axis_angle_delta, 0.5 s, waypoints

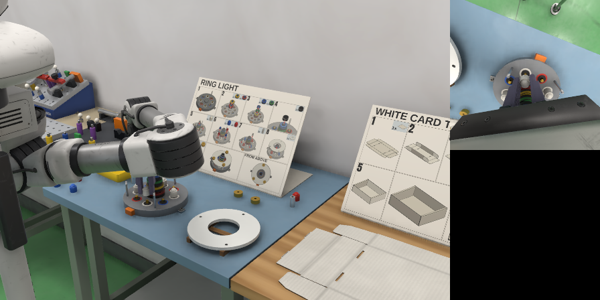R 561 -19 67, 1 0 -100, -53 85 0, 20. Base. Camera -219 -927 668, 72 58 -38, 62 -78 -2

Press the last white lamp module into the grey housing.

position: 0.0 0.1 -1.3; rotation: -0.80 -0.33 -0.51 0.2; gripper: 0.0
